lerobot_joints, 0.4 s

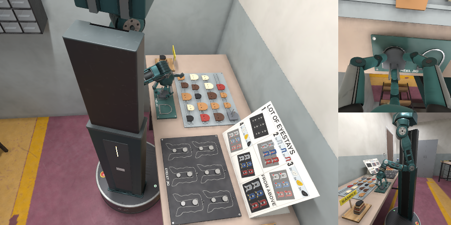R joints 56 -24 132 29 -81 134, 236 -139 34, 0 0 -100, -99 13 0, 43, tips 0 -29 151, 26 15 152, -26 15 152. Torso joints 776. Base. Camera -618 -240 979, 60 4 -80, 19 -98 10
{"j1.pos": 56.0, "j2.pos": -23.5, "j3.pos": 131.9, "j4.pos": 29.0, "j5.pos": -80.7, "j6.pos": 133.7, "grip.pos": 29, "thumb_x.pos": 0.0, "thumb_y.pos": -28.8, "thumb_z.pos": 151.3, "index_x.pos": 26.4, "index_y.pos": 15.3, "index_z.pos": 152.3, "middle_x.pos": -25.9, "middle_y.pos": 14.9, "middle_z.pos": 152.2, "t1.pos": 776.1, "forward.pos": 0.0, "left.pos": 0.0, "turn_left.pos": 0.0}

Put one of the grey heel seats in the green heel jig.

{"j1.pos": 56.0, "j2.pos": -23.9, "j3.pos": 130.7, "j4.pos": 29.1, "j5.pos": -79.3, "j6.pos": 132.9, "grip.pos": 19, "thumb_x.pos": 0.0, "thumb_y.pos": -22.6, "thumb_z.pos": 149.1, "index_x.pos": 14.7, "index_y.pos": 8.4, "index_z.pos": 147.8, "middle_x.pos": -14.2, "middle_y.pos": 8.1, "middle_z.pos": 147.7, "t1.pos": 776.1, "forward.pos": 0.0, "left.pos": 0.0, "turn_left.pos": 0.0}
